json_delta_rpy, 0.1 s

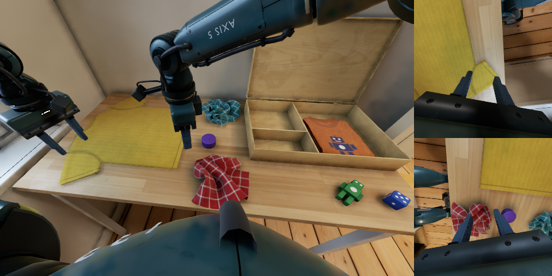R 391 109 875, -1 -1 -100, 93 37 -1, 47. L 331 404 873, 0 -1 -100, -94 35 -1, 47. Base. Head 8 46. Camera 109 12 1174, 69 10 -72, 14 -99 0

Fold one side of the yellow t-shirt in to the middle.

{"right": {"position": {"x": -0.8, "y": 10.8, "z": -11.9}, "rotation": {"roll": 0.0, "pitch": -0.3, "yaw": -2.4}, "grip": 0.37}, "left": {"position": {"x": -7.0, "y": 12.1, "z": -11.9}, "rotation": {"roll": -0.3, "pitch": 0.4, "yaw": 2.6}, "grip": 0.39}}
